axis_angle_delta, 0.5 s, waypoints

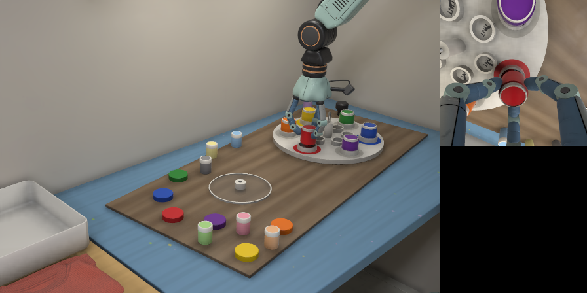R 449 24 75, 0 0 -100, -6 100 0, 35, tips 0 -26 145, 22 13 145, -21 12 145. Base. Camera -218 1215 628, 57 -71 -41, -77 -63 1

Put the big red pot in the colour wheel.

position: 0.4 -0.2 -0.4; rotation: 0.54 -0.84 -0.05 0.1; gripper: 2.0; thumb: 0.0 2.4 -1.2; index: -2.9 -1.7 -1.9; middle: 2.8 -1.6 -1.8
base: 0.0 0.0 0.0
